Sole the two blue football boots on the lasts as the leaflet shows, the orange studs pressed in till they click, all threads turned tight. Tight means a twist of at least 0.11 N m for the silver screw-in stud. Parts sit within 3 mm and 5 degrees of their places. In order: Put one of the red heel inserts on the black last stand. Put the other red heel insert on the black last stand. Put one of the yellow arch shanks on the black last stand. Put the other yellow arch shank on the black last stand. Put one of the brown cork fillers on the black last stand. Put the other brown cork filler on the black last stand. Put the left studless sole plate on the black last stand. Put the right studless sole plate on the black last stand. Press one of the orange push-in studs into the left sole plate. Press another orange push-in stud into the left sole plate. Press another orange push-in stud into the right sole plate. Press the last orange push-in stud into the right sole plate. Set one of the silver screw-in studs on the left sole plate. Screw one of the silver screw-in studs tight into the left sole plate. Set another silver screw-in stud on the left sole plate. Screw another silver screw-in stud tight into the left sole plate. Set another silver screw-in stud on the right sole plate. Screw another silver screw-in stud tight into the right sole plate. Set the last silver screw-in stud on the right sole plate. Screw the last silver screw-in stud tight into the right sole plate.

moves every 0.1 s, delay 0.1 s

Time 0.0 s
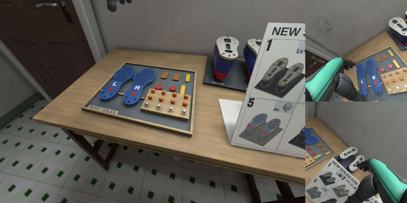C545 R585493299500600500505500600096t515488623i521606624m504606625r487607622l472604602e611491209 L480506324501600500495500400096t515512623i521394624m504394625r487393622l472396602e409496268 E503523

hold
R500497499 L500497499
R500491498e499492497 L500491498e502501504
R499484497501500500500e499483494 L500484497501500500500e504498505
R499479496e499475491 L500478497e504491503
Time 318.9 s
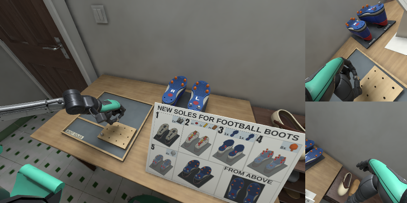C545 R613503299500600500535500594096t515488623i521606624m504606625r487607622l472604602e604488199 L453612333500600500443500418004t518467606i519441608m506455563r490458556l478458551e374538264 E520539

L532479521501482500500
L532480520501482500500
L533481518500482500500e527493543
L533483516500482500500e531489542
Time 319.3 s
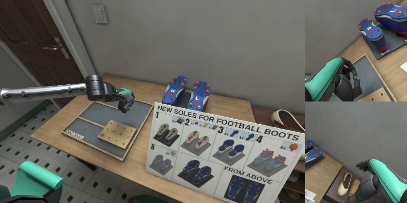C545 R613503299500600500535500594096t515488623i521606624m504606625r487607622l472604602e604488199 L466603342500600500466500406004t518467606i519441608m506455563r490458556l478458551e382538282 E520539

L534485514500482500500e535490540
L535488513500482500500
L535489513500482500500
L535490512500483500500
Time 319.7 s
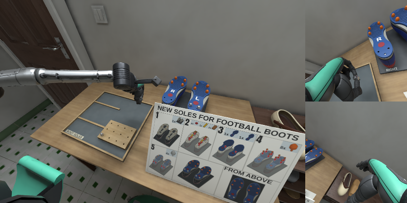C545 R613503299500600500535500594096t515488623i521606624m504606625r487607622l472604602e604488199 L481597349501600500493500400004t518467606i519441608m506455563r490458556l478458551e397534299 E520539

L536490510501483500500
L537491508501483500500
L538495506500482500500
L538501504500482500500e555500516
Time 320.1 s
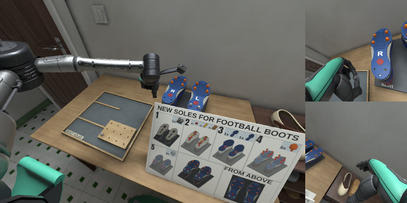C545 R613503299500600500535500594096t515488623i521606624m504606625r487607622l472604602e604488199 L497592353501600500518500402004t518467606i519441608m506455563r490458556l478458551e417533311 E520539

L536508502500484501500
L532513502501486500500
L523517501500490500500
L514517501500494500500
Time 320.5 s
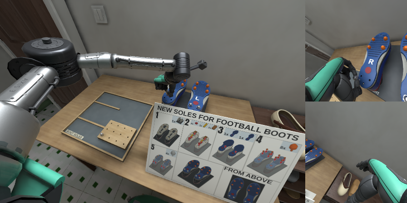C545 R613503299500600500535500594096t515488623i521606624m504606625r487607622l472604602e604488199 L512595354501600500542500409004t518467606i519441608m506455563r490458556l478458551e438535316 E520539

L506510500
L502503500
hold
hold
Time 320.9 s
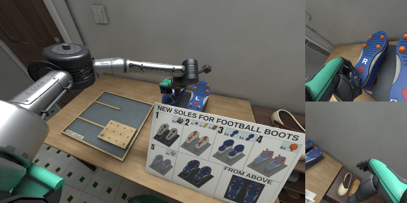C545 R613503299500600500535500594096t515488623i521606624m504606625r487607622l472604602e604488199 L516600355501600500547500412004t518467606i519441608m506455563r490458556l478458551e444537316 E520539

L500503499
L500505500
L500506500
L499505500
hold
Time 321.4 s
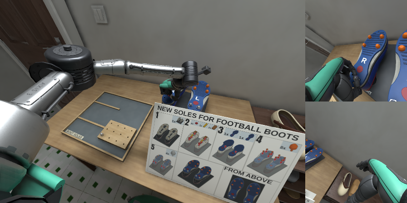C545 R613503299500600500535500594096t515488623i521606624m504606625r487607622l472604602e604488199 L516602355501600500547500412004t518467606i519441608m506455563r490458556l478458551e445538316 E520539

hold
Lt501494497i501509494r499499499
hold
L500500500
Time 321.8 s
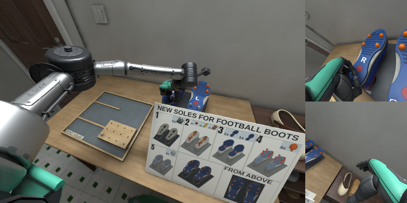C545 R613503299500600500535500594096t515488623i521606624m504606625r487607622l472604602e604488199 L516603355501600500547500412004t518467606i519441608m506455563r490458556l478458551e444539316 E520539

L500502500
L500504500
L500505499
L500505499
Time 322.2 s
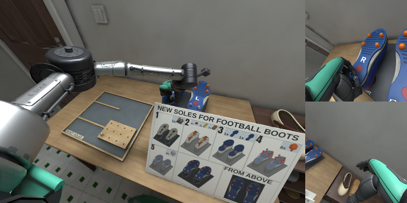C545 R613503299500600500535500594096t515488623i521606624m504606625r487607622l472604602e604488199 L516604355501600500547500412004t519467606i518441608m506455563r490457556l478458550e445539316 E520539

hold
L500501500
hold
hold
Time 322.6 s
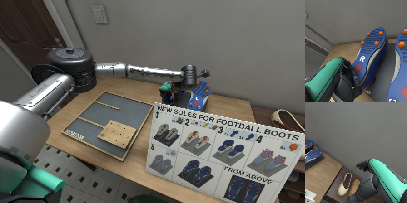C545 R613503299500600500535500594096t515488623i521606624m504606625r487607622l472604602e604488199 L516605355501600500547500412004t519467606i518441608m506455563r490457556l478458550e445540316 E520539

L500500500500522500500t500492496i502510494e482491500
L501500501500545500500t500491495i503511493
L500501500500554499500i502512493
L501501500500555499500e455495492
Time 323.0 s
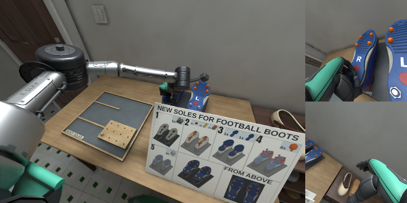C545 R613503299500600500535500594096t515488623i521606624m504606625r487607622l472604602e604488199 L516605355500600500517500401004t518467606i519441608m506455563r490457556l478458550e437537316 E520539

L501501500500556500500t500491496
L501501499500555500500e472492492
L501501499500547499500
L500501499500539499500
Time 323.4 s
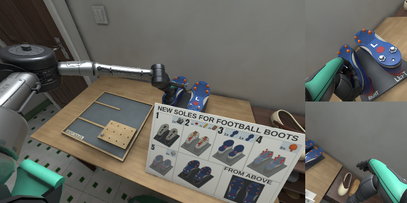C545 R613503299500600500535500594096t515488623i521606624m504606625r487607622l472604602e604489199 L516606355500600500439500421004t518467606i518441608m506455563r490457556l478458550e422535313 E520539

L500501499500536499500
L500501499500535500500
L500501499500535500500
L501500499500535499500e510525502
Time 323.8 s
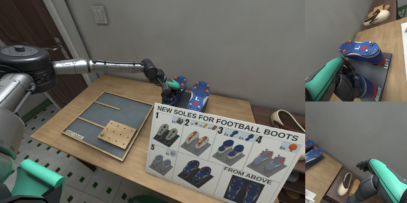C545 R613503299500600500535500594096t515488623i521606624m504606625r487607622l472604602e604488199 L517606355500600500406500465004t518467606i518441608m506455563r490457556l478458550e420537312 E520539

L500500499500528499500
L500500499500518499500t500492496i502510494
L500500499500509500500t500497499i501505498
L500500499500502500500t500501500i500499500
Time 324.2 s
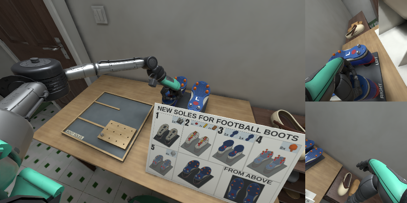C545 R613503299500600500535500594096t515488623i521606624m504606625r487607622l472604602e604488199 L517606355501600500400501504004t518467606i518441608m506455563r490457556l478458550e424544313 E520539

hold
Lt500502500i500498500
L499500500500488501500t500503501i499498500
L499500501500471501500t500505500i499495500m500500501r500500501
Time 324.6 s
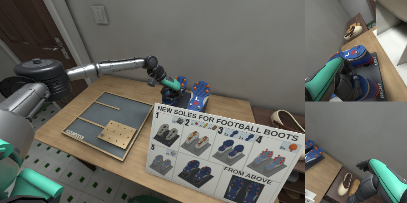C545 R613503299500600500535500594096t515488623i521606624m504606625r487607622l472604602e604489199 L517606355501600500400501506006t518468606i518439608m506455563r490457556l478458550e424545313 E520539

L499500500500462500500t500505500i499493499m500501505r500501502l500501501
L499499499500462500500m500502507r500502506l501502505
L500499499500463500500i500497500m500502508r500501504l501503505e494497498
L501499499500463500500t499500500m500500506r500501506l501502506e499508499
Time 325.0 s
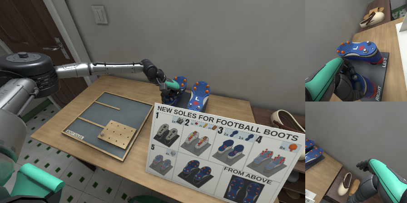C545 R613503299500600500535500594096t515488623i521606624m504606625r487607622l472604602e604489199 L516606355500600500409500459015t518474607i517433607m506456567r490458558l478459552e419539312 E520539

L500500500500458500500r500501505l500500503
L500499500500453500500m500499502l500500503
L500500500501449500500r500500502
L500499500501447501500r500500501e535505509
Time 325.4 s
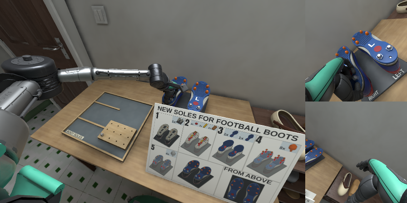C545 R613503299500600500535500594096t515488623i521606624m504606625r487607622l472604602e604489199 L516606355501600499449500414015t517474607i517432608m506456573r490460565l478461558e421542312 E520539

L500500499500445501500l501500501
L500499500500444501500t500499500i500501500r500500501e549506506
L500500499499457502500t500495500i500505500
L500500498499475502500
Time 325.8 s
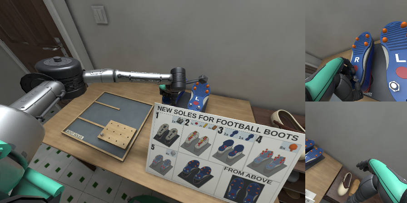C545 R613503299500600500535500594096t515488623i521606624m504606625r487607622l472604602e604488199 L516606355502600501526500403015t517474607i517432608m506456574r490460566l479461559e438545316 E520539

L499501498499489501500i501505500
Li501505500
Lt501499500i501505500
Lt500498500i500505500
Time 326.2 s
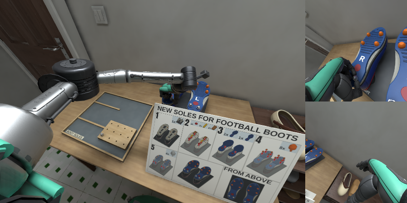C545 R613503299500600500535500594096t515488623i521606624m504606625r487607622l472604602e604489199 L516606355501600500547499412007t517469607i518438608m507456574r490460566l479461559e444546316 E520539

L500500500500516500500t501497500i500501500
L500500500500538500500t500499499i500501499e468491500
L500500500500552500500t501497498i501506497m500500499r500500499l500500499
L499500500500555500500t501493496i502510495m500500497r500500497l500500497
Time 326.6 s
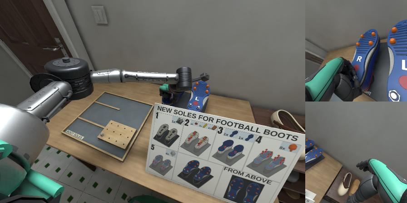C545 R613503299499600500535500594096t515488623i521606624m504606625r487607622l472604602e604488199 L516606355501600500523500403005t518468607i518440609m507456574r490460566l479461559e437544316 E520539

L500499500500555499500t501491495i502512493e459494491
L500499500500554499500i502511494m500500497r500500497
L500499499500550499500t500490495i502512494m500500497r500500497l501499498e479490494
L500499499500543499500m500500497l501499498
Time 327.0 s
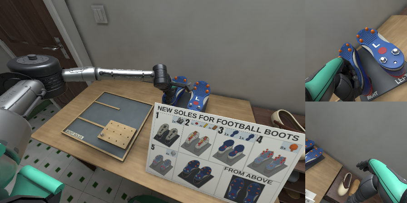C545 R613503299500600500535500594096t515488623i521606624m504606625r487607622l472604602e604488199 L516606355500600500445499416004t518467606i518441608m507456571r490460563l479461557e422542312 E520539

L500499500500539499500m500500497r500500497l501499498
L500499500500538499500m500500497r500500497l500500498
L500499500500538499500
L500499500500537499500m500500497r500499497l500500498
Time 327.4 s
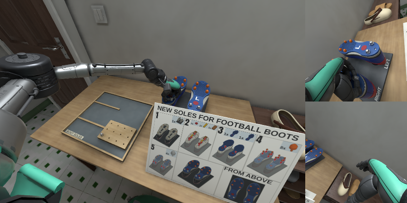C545 R613503299500600500535500594096t515488623i521606624m504606625r487607622l472604602e604488199 L516606355500600500407500463004t518467606i518441609m507456567r490460560l479460554e419541312 E520539

L500499500500529499500e512521501
L500499500500518499500t500491496i502511494m500500498
L500499500499508499500t500496498i501505498m500500501r500500501
Lt500501500i500499500r500501501l500500501
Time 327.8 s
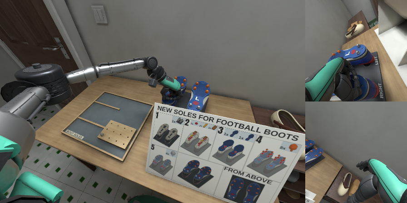C545 R613503299500600500535500594096t515488623i521606624m504606625r487607622l472604602e604488199 L517606355501600501400501504004t518467606i518441609m507456564r490459557l479460552e423548312 E520539

L500499500500500500500
Lt500502500i500498499
L499500500500487500500t500503500i500498500
L499500501500470501500t500505501i499495500m500500501r500500501
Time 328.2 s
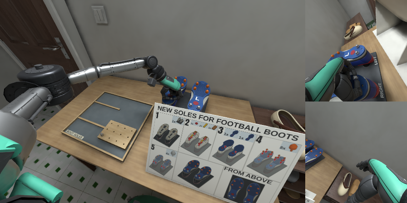C545 R613503299500600500535500594096t515488623i521606624m504606625r487607622l472604602e604488199 L517606355501600500400501504007t518469607i518439609m507456565r490460558l478460553e424548312 E520539

L499499500500461500500t499506501i499493500m500501504r500500503l501501502
L500499498500460500500t499503499m500500506r500500504l501502503
L500500498500461500500i500497499m500500506r500501503l501502503
L500500499500459500500t500499499i500500499m500500505r500500502l500500502
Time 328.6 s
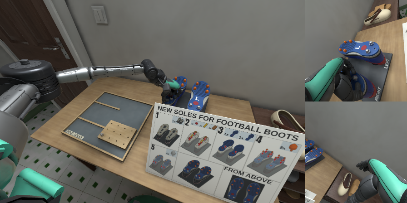C545 R613503299500600500535500594096t515488623i521606624m504606625r487607622l472604602e604488199 L516606355500600500413500451015t517474607i517432608m507456570r490460562l479461555e418544311 E520539

L500500500500454500500r500500502l500500502
L500499500500450500500r500500502
L500499500500447500500r500500502l500500502
L500500499500445501500r500500502
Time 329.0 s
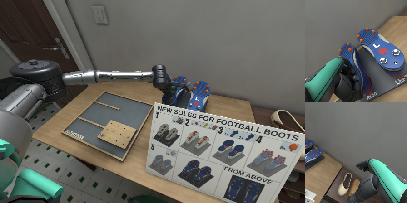C545 R613503299500600500535500594096t515488623i521606624m504606625r487607622l472604602e604488199 L516605355501600500464500407014t517474606i517433608m507457574r490460564l479462558e422545312 E520539

L500501499500445501500e547507508
L501500499500449501500t500497500i500503500l500500501
L500499499500464502500t501495500i501505500
L500500498499481502500
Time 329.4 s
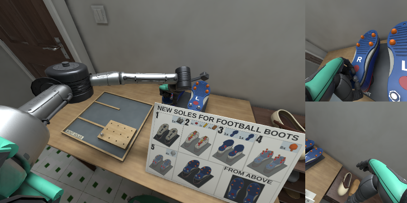C545 R613503299500600500535500594096t515488623i521606624m504606625r487607622l472604602e604488199 L516605355502600501537500407012t517472606i517434608m507457574r490460566l478461559e439548315 E520539

L499501498499492501500t500497500i500505500
Li500505500
Lt500499500i501505500
Lt500498500i500500499
